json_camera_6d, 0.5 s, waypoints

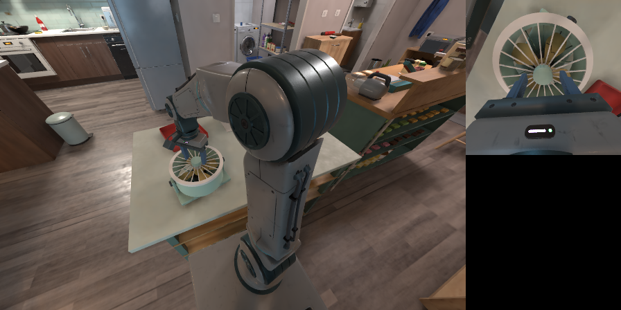R -147 14 607, 0 69 72, -94 -25 24, 66. Base. Head -22 46. Camera 599, 0 -69 -72
{"arm": {"position": [-0.147, 0.014, 0.607], "rotation": [-0.351, 0.679, -0.645, -0.936, -0.253, 0.243], "gripper": 0.066}, "base": [0.000, 0.000, 0.000], "head": [-0.388, 0.805]}

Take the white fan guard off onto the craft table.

{"arm": {"position": [-0.147, 0.019, 0.612], "rotation": [-0.351, 0.679, -0.645, -0.936, -0.254, 0.242], "gripper": 0.066}, "base": [0.000, 0.000, 0.000], "head": [-0.388, 0.805]}
